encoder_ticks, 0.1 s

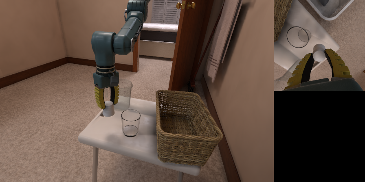R joints -7 -13 55 35 0 -76 -53, 375 -15 559, 1 0 -100, 87 -50 0, 37. Torso joints 343. Base. Camera 805 215 871, -86 -23 -46, -28 96 4
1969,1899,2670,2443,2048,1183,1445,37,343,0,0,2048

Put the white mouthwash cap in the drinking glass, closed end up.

1895,1850,2714,2481,2050,1146,1518,34,343,0,0,2048
